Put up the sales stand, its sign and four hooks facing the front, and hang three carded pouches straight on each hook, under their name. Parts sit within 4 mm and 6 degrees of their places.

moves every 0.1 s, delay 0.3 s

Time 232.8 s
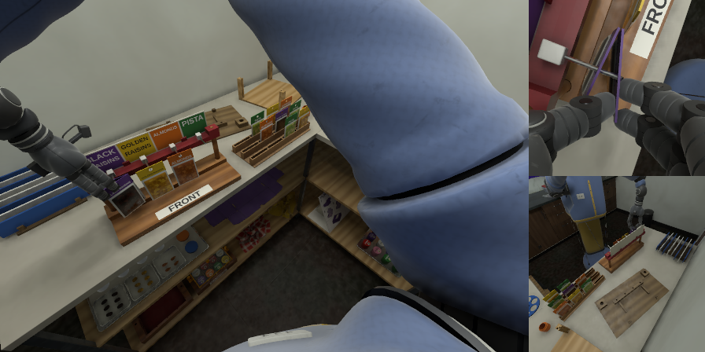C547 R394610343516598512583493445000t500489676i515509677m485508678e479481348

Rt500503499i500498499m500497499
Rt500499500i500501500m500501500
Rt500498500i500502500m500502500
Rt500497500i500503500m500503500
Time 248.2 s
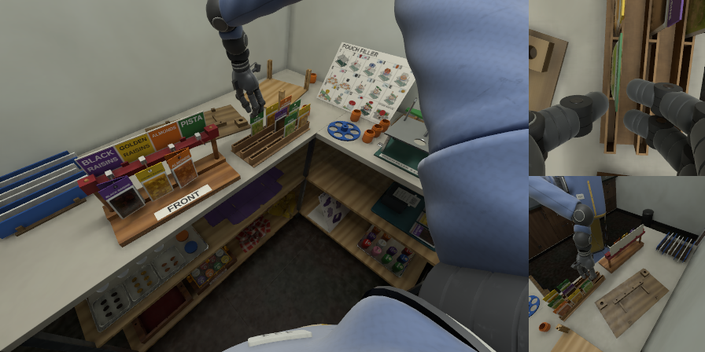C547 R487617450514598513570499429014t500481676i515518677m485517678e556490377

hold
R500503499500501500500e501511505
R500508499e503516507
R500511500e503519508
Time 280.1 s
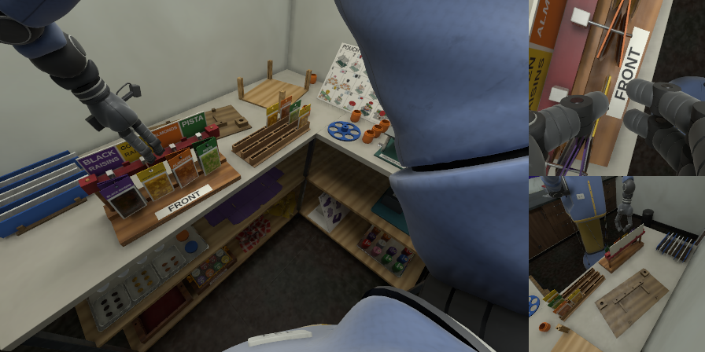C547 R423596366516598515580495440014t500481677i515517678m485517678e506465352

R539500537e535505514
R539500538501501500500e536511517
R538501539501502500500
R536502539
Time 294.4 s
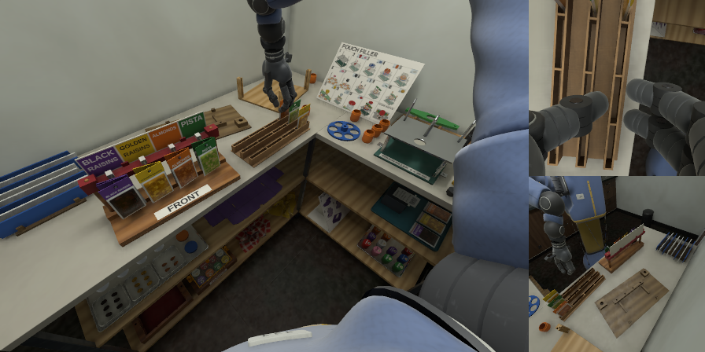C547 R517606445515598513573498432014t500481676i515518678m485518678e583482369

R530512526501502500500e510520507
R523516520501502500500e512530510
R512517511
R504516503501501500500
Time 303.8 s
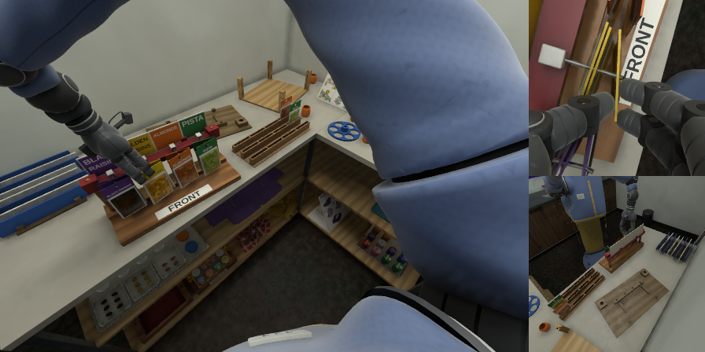C547 R412610357516598514580495440002t500487676i515511678m485511678e495477356

hold
hold
R500490499
R500481499
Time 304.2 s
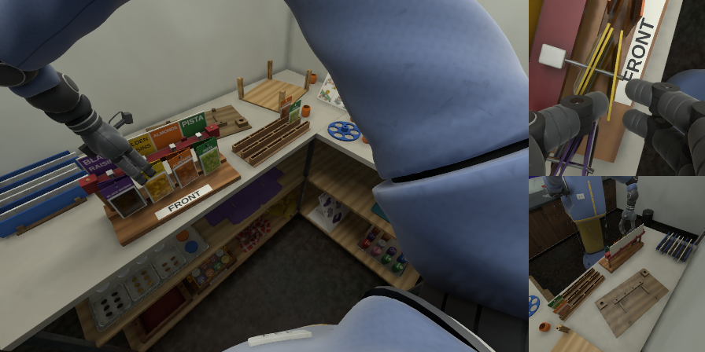C547 R412610357516598514580495440014t500481676i515517678m485517678e495477356

R505476502500501500500
R511476508
R522481518500502501500e527488504
R533487527
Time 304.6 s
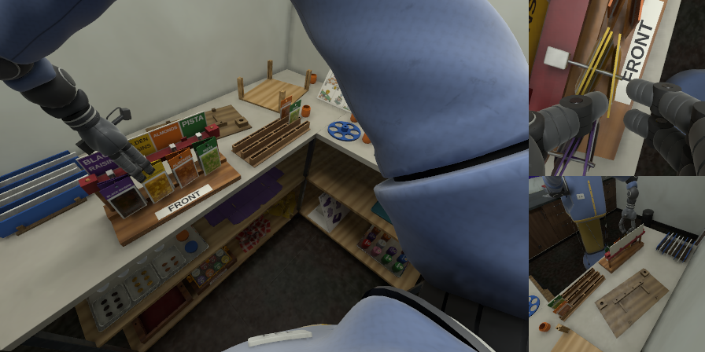C547 R412606357516598514580495440014t500481676i515518678m485518678e496475355

R538491533500502501500
R540494535501502500500
R540497536
R539498536501501500500e536499510
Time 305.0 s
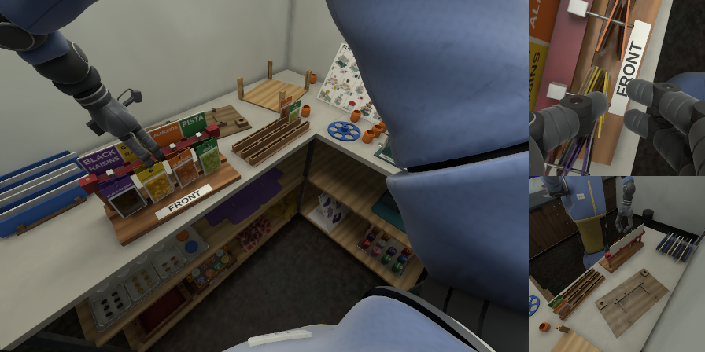C547 R421598365516598513579496438014t500481676i515518678m485518678e508469356

R539499535e535500509
R538499535500501500500e534502509
R538500537500502500500e533504508
R538500538
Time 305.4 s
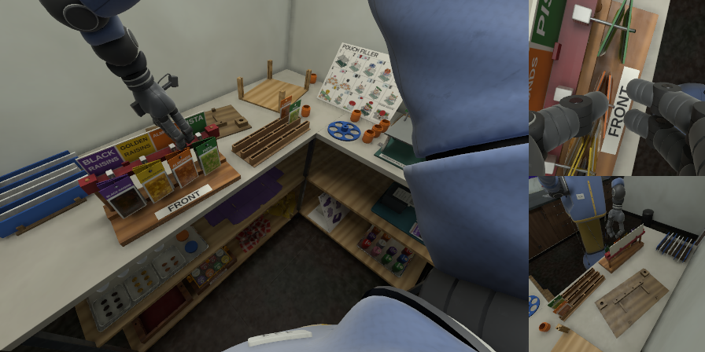C547 R439597381515598514577497436014t500481676i515518678m485518678e526468361

R538500537501501500500
R537500537
R538501537501501500500e526505505
R538501538
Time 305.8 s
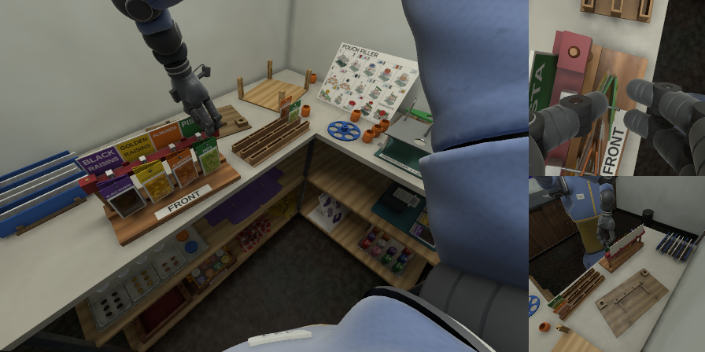C547 R456598398515598513576497435014t500481676i515518678m485518678e541469364

R536500537501501500500
R536501537
R537503538501501499500
R537503538501502500500e518509504
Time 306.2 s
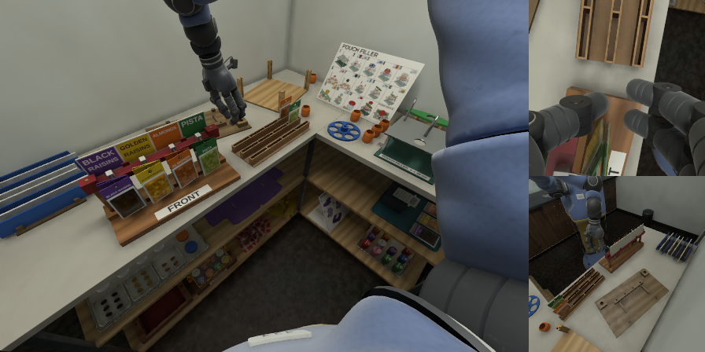C547 R474599415514598513575498434014t500481676i515518678m485518678e555471366

R536503538e521515507
R537503538e525524512
R536505537501501500500e521523511
R536506538
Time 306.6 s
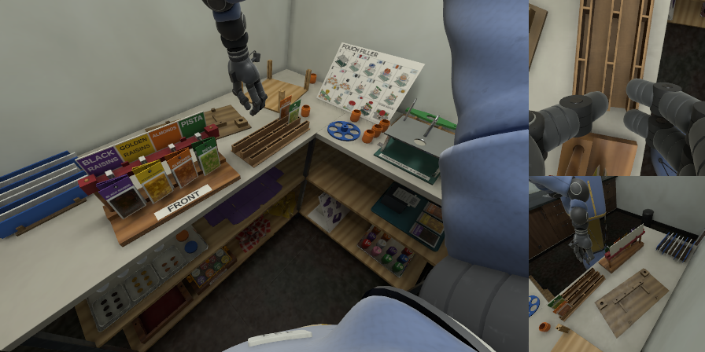C547 R490600432514598513574498433014t500481676i515518678m485518678e565474368

R535506537502501500500
R534507537502501500500e512521510
R535510537501502500500e513529513
R535514536501502500500
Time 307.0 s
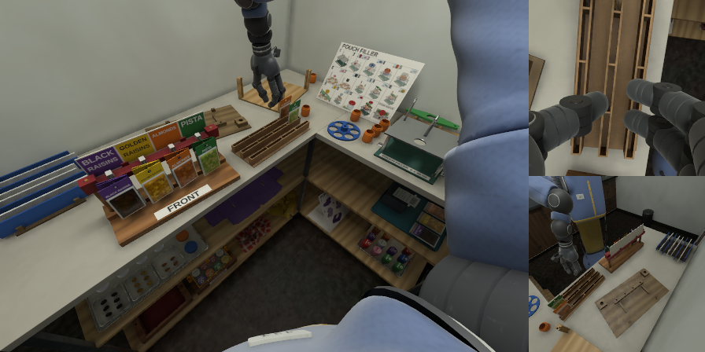C547 R507603449514598513573498432015t500481676i515518678m485518678e574482371

R531517531
R524518525502502500500e504525510
R513518514e506529511
R504517505e505525509
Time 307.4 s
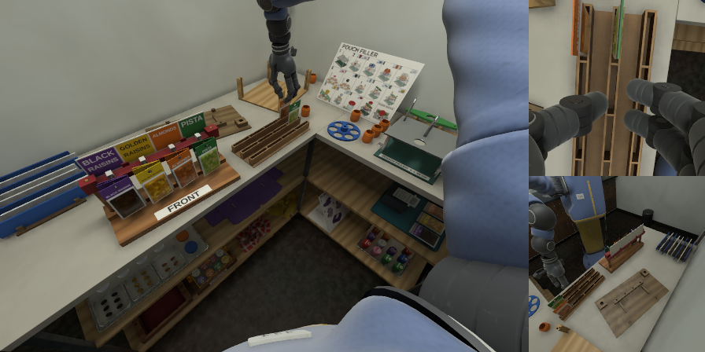C547 R523608466514598513571499430015t500481676i515518678m485518678e579492375

R500510499
R499502498
hold
hold
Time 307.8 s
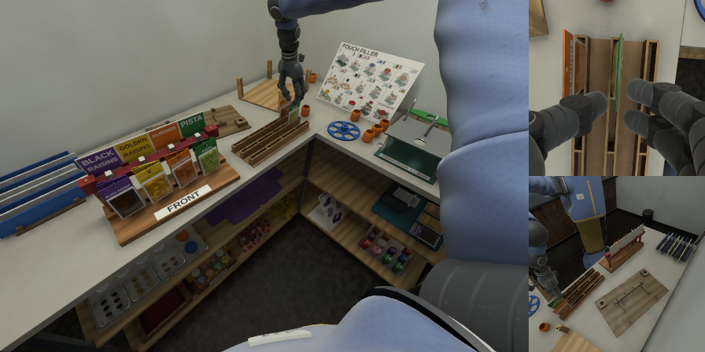C547 R530617473514598514570500428015t500481676i515518678m485518678e582501378

hold
hold
R499504499
R499509498
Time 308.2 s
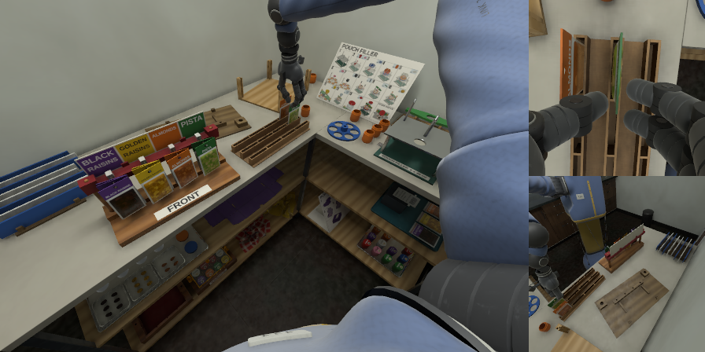C547 R530618473514598514570500428015t500481676i515518678m485518678e583502378

R500510498
R500508499
R499504499
hold
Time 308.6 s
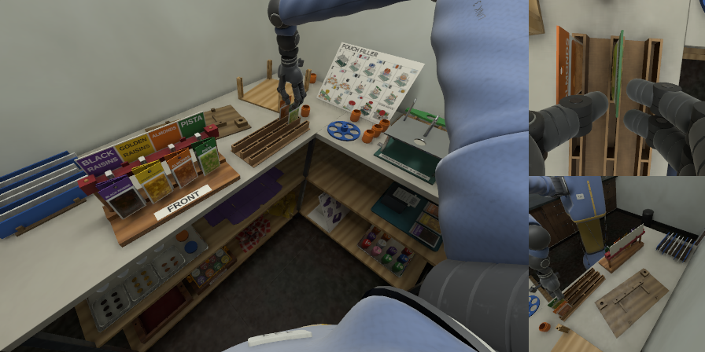C547 R530621473514598514570500428015t500481676i515518678m485518678e583503379

hold
hold
hold
hold
hold
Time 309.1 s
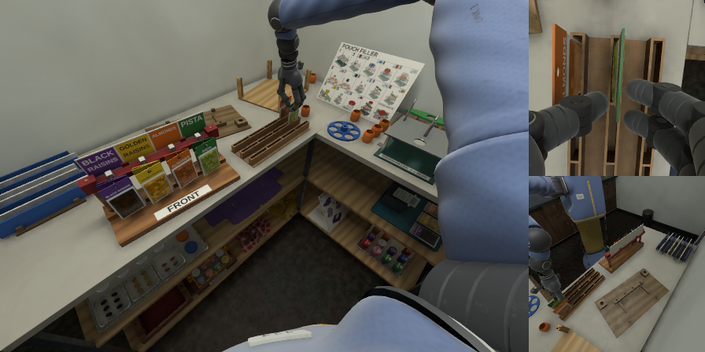C547 R530623473514598514570500428015t500481676i515518678m485518678e583505379

R500498498
hold
R499498498500501500500
hold
R499498499500500500500
Rt500504500i500495500m500495500
hold
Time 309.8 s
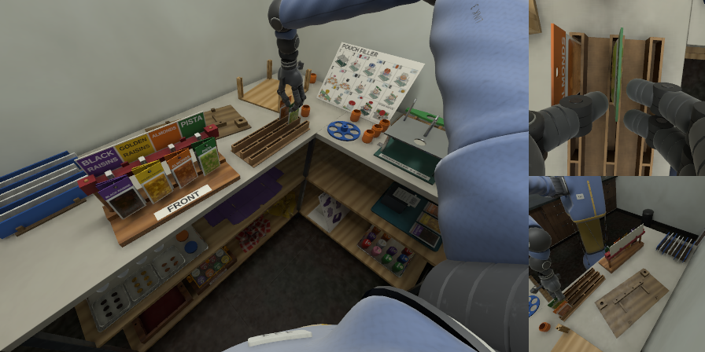C547 R530623473514598514569500428015t500481676i515518678m485518678e583505379

Rt500504500i500495500m500495500
Rt500504500i500494500m500495500
Rt500504500i500494500m500495500
Rt500504500i500494500m500495500
Rt500504500m500496500
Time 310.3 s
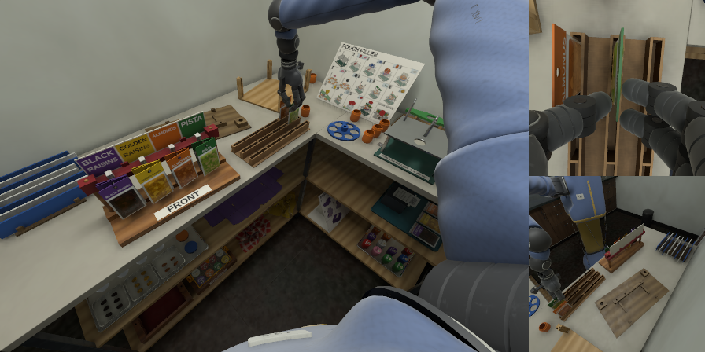C547 R530623473514598514569500428007t500484676i515513678m485513678e583505379

Rt500502499i500498499m500499499
Rt500505497i500496497m500497498
Rt500508496i500493496m500494497
R500493498
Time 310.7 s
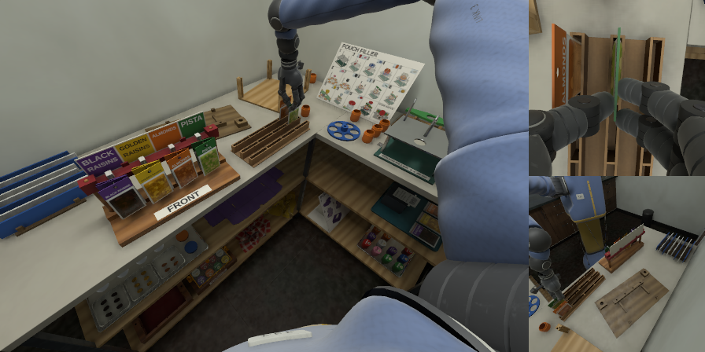C547 R530623473514598514569500428000t500487677i515509679m485509679e583505379

R499483498
R499475498
R499472498
R496473494500499500500
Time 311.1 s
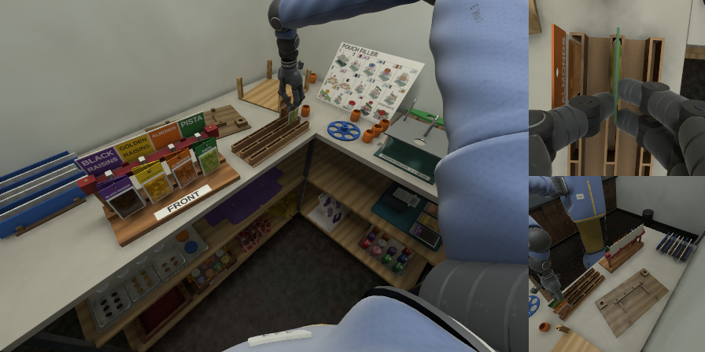C547 R530622473514598514569500428000t500488676i515508678m485509678e583504379

R490478486
R483483475500498499500
R476488465e499489495
R471491458500498500500e499490496
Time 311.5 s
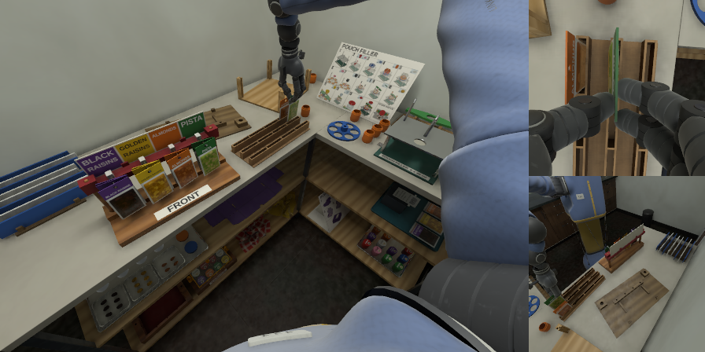C547 R530612472513598514570501429000t500488676i515508678m485509678e583499377

R469494455499498500500e499493497
R469497453499498500500e497496499
R469499453499498500500e496496499
R469501453499498500500e493497500
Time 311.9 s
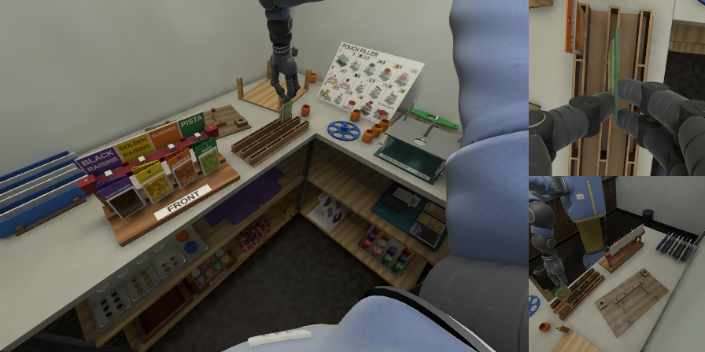C547 R520606459514598515572501431000t500488676i515508678m485509678e585493374

R469502453499498500500e490498501
R469501452499498500500
R469501452499498500500
R469501453499498500500e480488499
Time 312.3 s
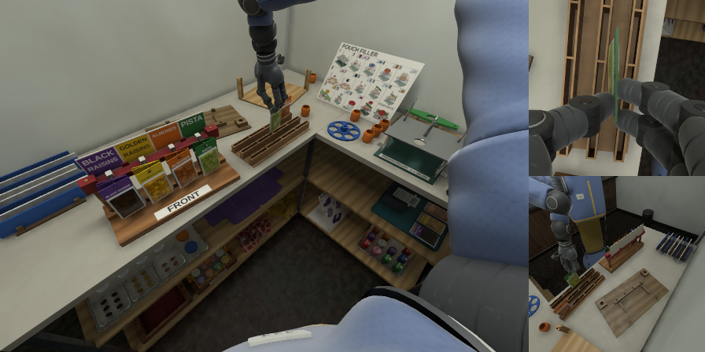C547 R506606439513598515574500433000t500488676i515508678m485509678e583490373

R469501453499498500500e474480495
R468500453499497500500e474485496
R468501454e475495500
R466500456499498500500
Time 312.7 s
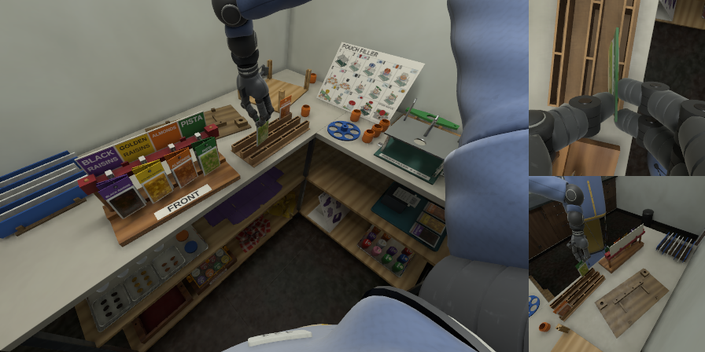C547 R493608419513598516576500435000t500488676i515508678m485509678e577486372

R465500457499497500500
R463501458499497500500
R461501459499498500500e463499501
R461501465499498500500e462499500
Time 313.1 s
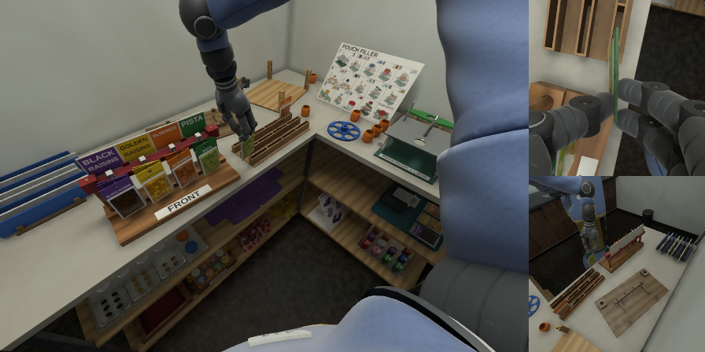C547 R479608399513598516579499438000t500488676i515508678m485509678e565480371

R463501474499498500500e465502500
R470501486499498500500e473504500
R478500499
R487499505500499501500
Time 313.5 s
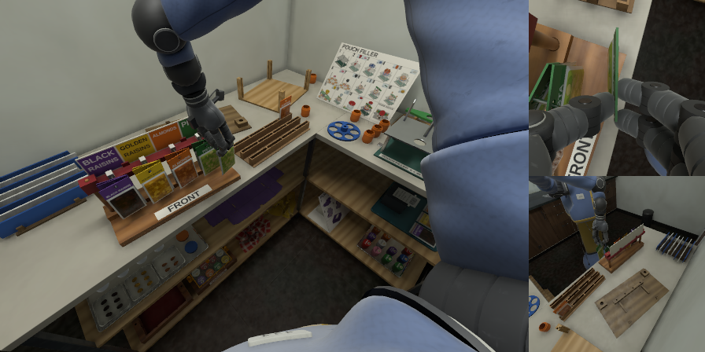C547 R462609383513598516581499441000t500488676i515508678m485509678e548479371

hold
hold
R499498498500500500500
hold
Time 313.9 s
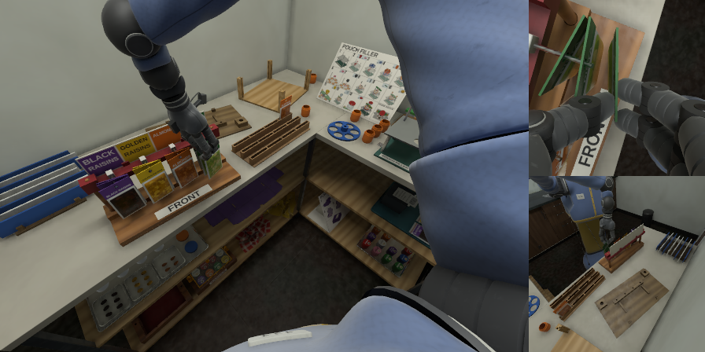C547 R452610381513598515582498443000t500488676i515508678m485509678e539480371

R499499499
hold
hold
R500500499
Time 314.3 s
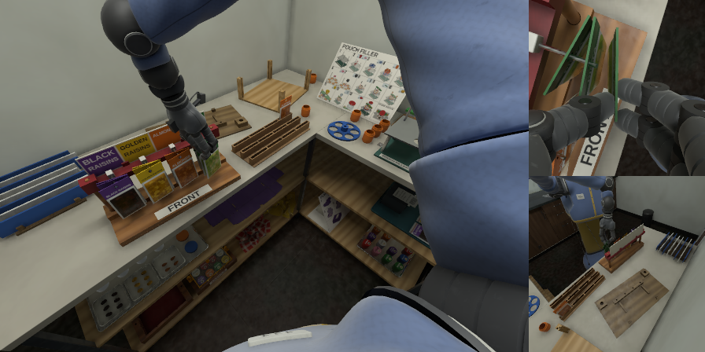C547 R452610381512598515582498443000t500488676i515508678m485509678e539480371

hold
hold
Ri500495498m500494497
hold
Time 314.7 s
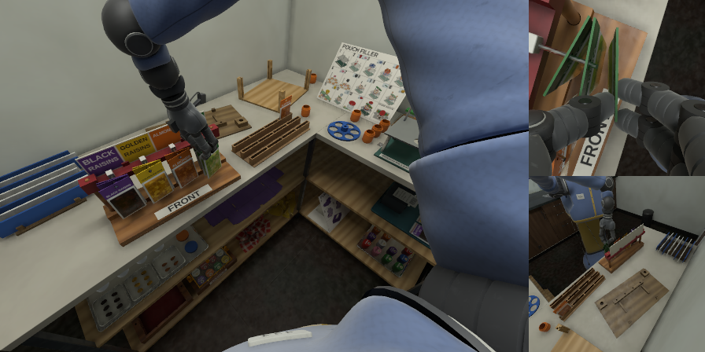C547 R452610381512598515582498443000t500488676i515508678m485509678e539480371

hold
R498498501499501499500
R496498503499502498500
R494499504499502498500e489499498
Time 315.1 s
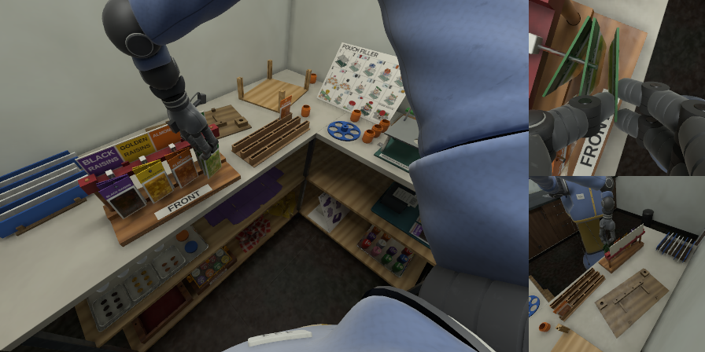C547 R452610381512598515582498443000t500488676i515508678m485508677e539480371

R494499504499502499500e488494495
R495498503499502499500e490492494
R496498504e492493495
R496499504e494497497
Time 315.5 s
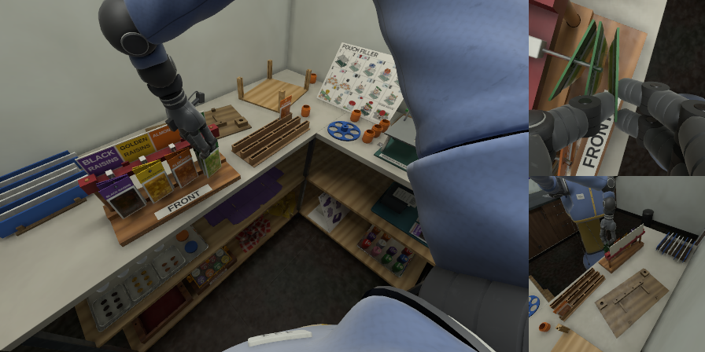C547 R451610383515598513581496441000t500488676i515508678m485508677e536480371

R496499503e496501500
R496499502
R496499502
hold
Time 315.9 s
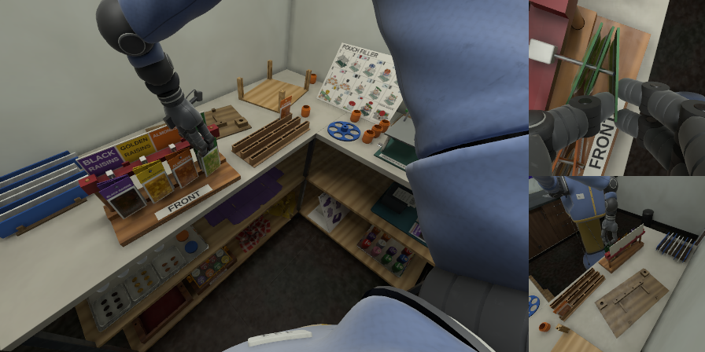C547 R449610385516598512580495440000t500488676i515508678m485508677e533476368

R499499499
hold
hold
hold
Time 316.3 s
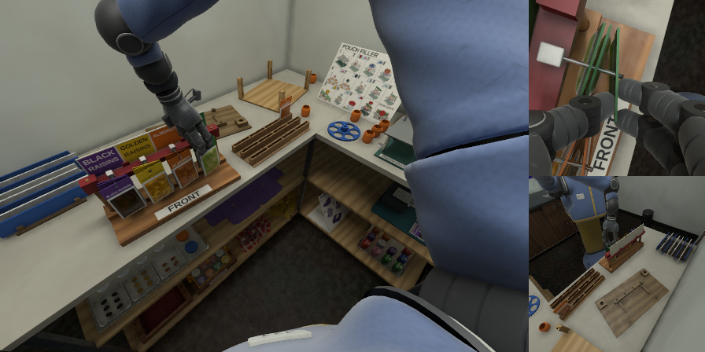C547 R448610386516598512580495440000t500488676i515508678m485508677e531477368

hold
hold
R498499498
hold
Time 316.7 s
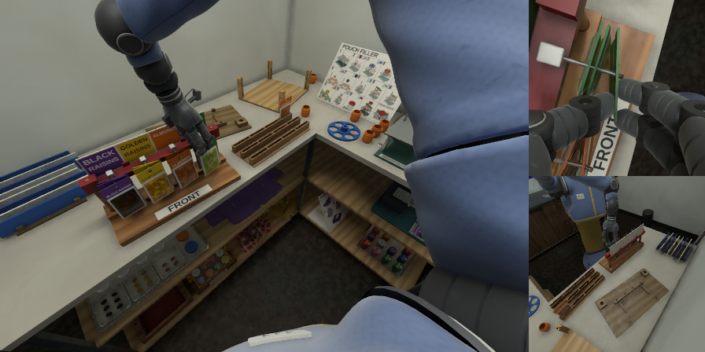C547 R448610386516598512580495440000t500488676i515508678m485508677e531477368

hold
R500498499
Rt500506498i500496499m500496499
Rt500502499i500499499m500499499
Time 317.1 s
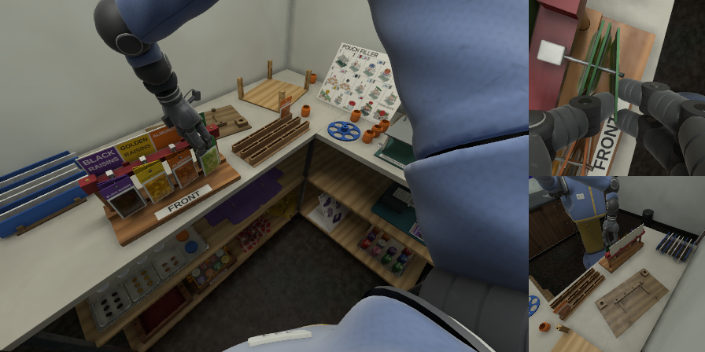C547 R448610386516598512580495440000t500488676i515508678m485508677e531477368

Rt500499500i500501500m500501500
Rt500498500i500502500m500502500
Rt500496500i500503500m500503500
Rt500496500i500504500m500504500
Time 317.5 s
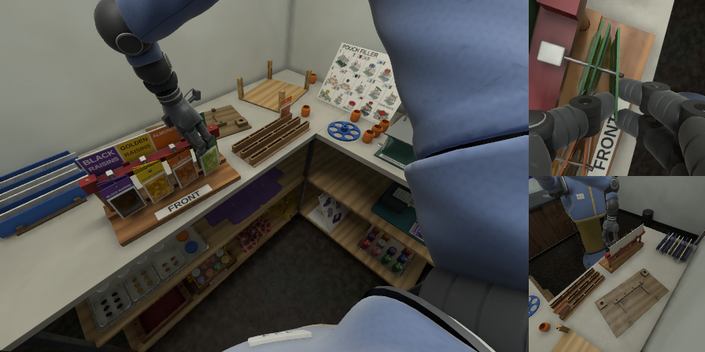C547 R448610386516598512580495440000t500488676i515509678m485509678e531477368

Rt500494500i500507500m500506500
Rm500505500
hold
Rm500502500
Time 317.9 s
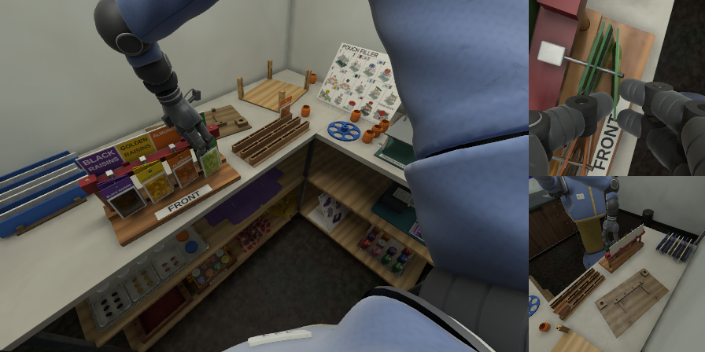C547 R448610386516598512580495440005t500485676i515512678m485512678e531477368

R499498499
R499490499
R500481499
R504476503500501500500t500501501
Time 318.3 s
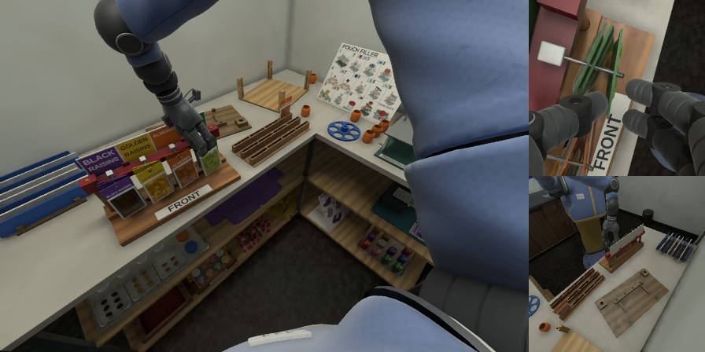C547 R448610386516598512580495440014t500480676i515517678m485517678e531477368

R509477509501502500500
R517481520501502501500t500501500
R524485530500502501500e524496500
R529490537500502500500
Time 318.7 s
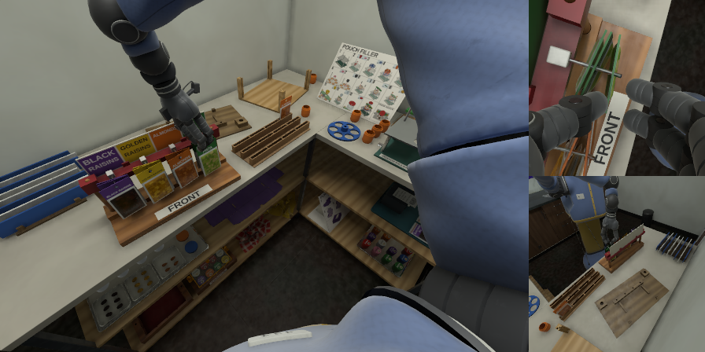C547 R449604387516598512580495440015t500480676i515517678m485517678e534474367

R530494539501502500500
R530499539501502500500
R530501540501502500500
R530502540e517507505
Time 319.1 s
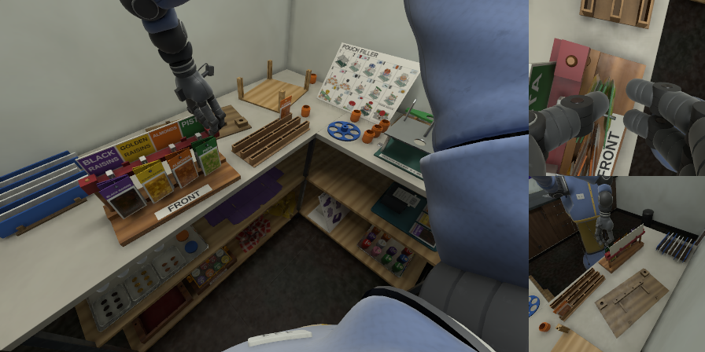C547 R459597399515598512578496437013t500481676i515517678m485517678e544471366

R530502540501501500500e515507504
R529503539501502500500e514509506
R529504540
R529505541502501500500
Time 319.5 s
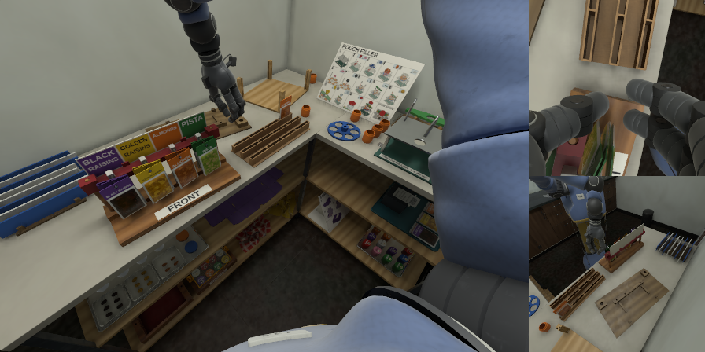C547 R472598417515598512576496435013t500481676i515517678m485517678e554474368

R529505540502501500500
R529505540501501500500
R528505540501501500500
R529506540502502500500e510524512
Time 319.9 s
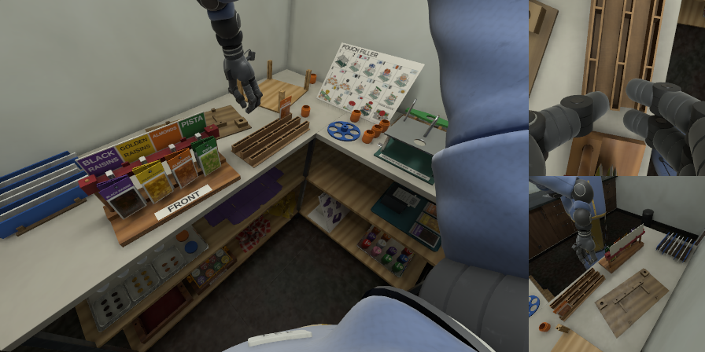C547 R486601436515598512575497434013t500481676i515517678m485517678e560478370

R529506539e510526513
R529507540501501500500
R528506540501502500500
R528508539502502500500
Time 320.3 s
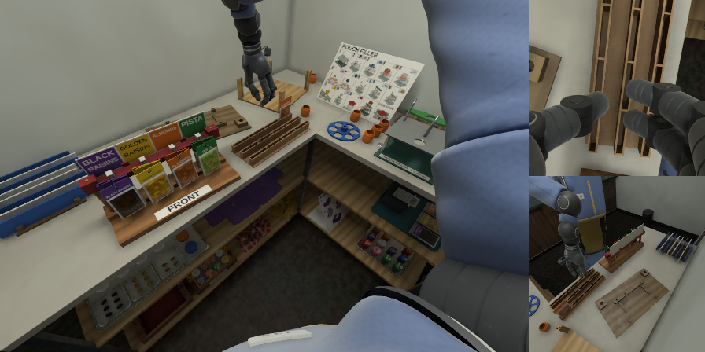C547 R499604454514598512573498432014t500481676i515517678m485517678e564484374

R527509537e501530513
R523513531502502500500e501532513
R517517523
R508517512502501500500
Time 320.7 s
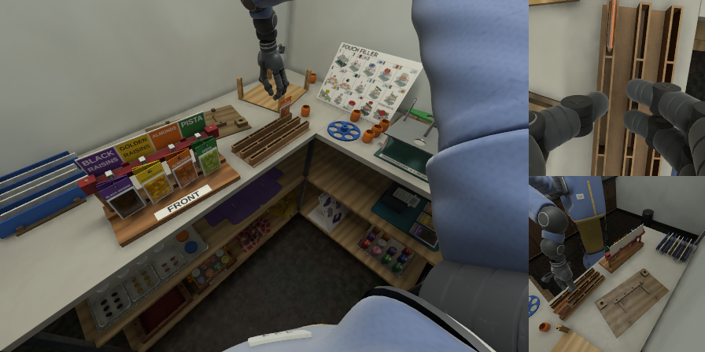C547 R512608472514598512572498430014t500481676i515517678m485517678e565493377

R501515503
R499509498501501500500
hold
hold
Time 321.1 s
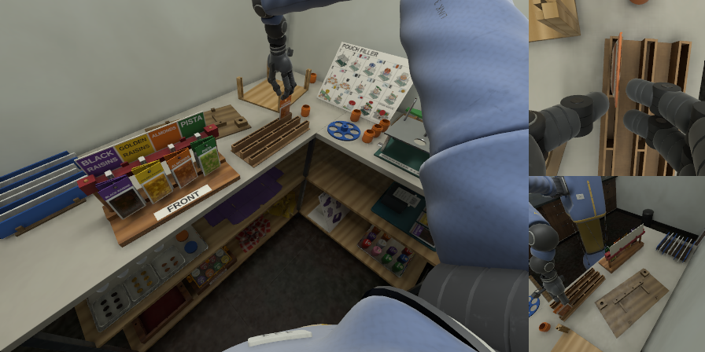C547 R520615483514598513570499429014t500481676i515517678m485517678e565502381

hold
hold
hold
hold
hold
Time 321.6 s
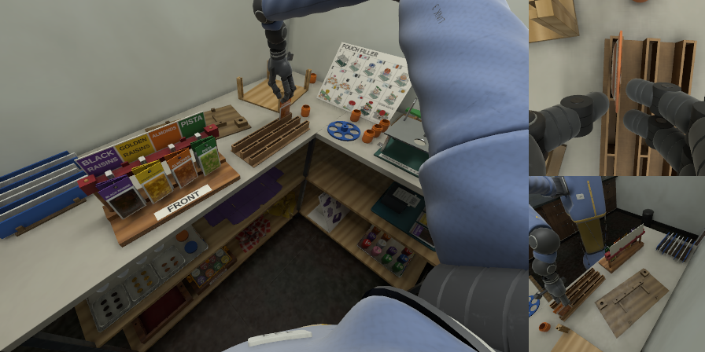C547 R520618483514598514569500428014t500481676i515517678m485517678e566504382

R500502499
R501508499500499500500
R501511499
R501510499e500516505
R500505499
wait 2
